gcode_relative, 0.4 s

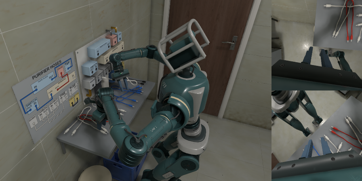R 407 -56 1030, -41 24 -88, 56 83 -3, 28. L 367 317 1047, 20 -2 -98, -14 -99 0, 28. Base. Camera -62 955 1763, 30 -78 -56, -93 -37 1

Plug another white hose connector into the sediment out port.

T1 G91 G1 X14.2 Y27.9 Z-45.4 A1.5 B2.0 C16.7 S28.0
